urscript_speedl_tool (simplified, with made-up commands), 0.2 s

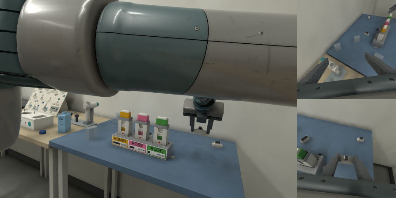R 229 206 651, 23 72 66, 94 0 -33, 50. L -418 94 1005, 74 65 18, 23 0 -97, 128. Base. Camera 1130, 1 14 99, 100 -7 0

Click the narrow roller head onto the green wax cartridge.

right: speedl(in_tool([0.095, -0.188, -0.102, -0.10, -0.01, 0.09]), a=5)
right: rq_move(179)
left: speedl(in_tool([0.000, 0.000, 0.000, 0.00, 0.00, 0.00]), a=5)
left: rq_move(0)
set_base([0.000, 0.000, 0.00])
